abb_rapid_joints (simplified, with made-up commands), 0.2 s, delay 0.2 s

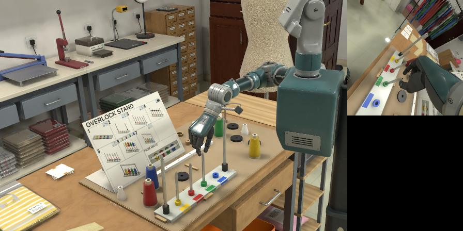R joints 68 51 -80 127 71 -54 -1, 411 -11 181, 8 1 -100, 26 96 3, 10, tips 15 29 125, 15 64 125, 6 43 73, -10 41 65, -21 40 58. Torso joints 768. Base. Camera -174 1250 941, 44 -80 -40, -89 -46 -6
MoveAbsJ [67.8,51.2,-79.5,126.8,71.0,-53.7,-1.0], v10, fine, tool0;
g_MoveTo 9.8;
Set_thumb [15.0,28.9,124.5];
Set_index [15.4,64.4,125.1];
Set_middle [6.4,43.0,73.2];
Set_ring [-10.2,41.1,64.5];
Set_little [-21.5,39.8,58.2];
Set_torso [767.7];
Set_base [0.0,0.0,0.0];

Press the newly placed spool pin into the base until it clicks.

MoveAbsJ [68.8,48.2,-79.1,125.6,70.8,-55.1,0.7], v60, fine, tool0;
g_MoveTo 9.6;
Set_thumb [15.1,28.6,124.5];
Set_index [15.3,64.1,125.0];
Set_middle [6.4,43.1,73.5];
Set_ring [-10.2,40.1,65.5];
Set_little [-21.5,38.8,59.2];
